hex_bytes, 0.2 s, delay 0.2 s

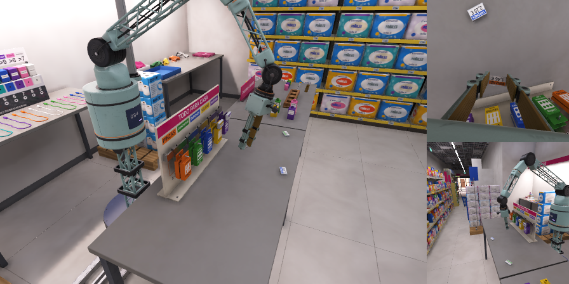R 152 587 1014, -27 96 -7, -60 -23 -76, 53. Base. Camera 1574, -1 50 87, 100 1 0

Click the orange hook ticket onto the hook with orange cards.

7E6AAA82F80D64F745C16800800800
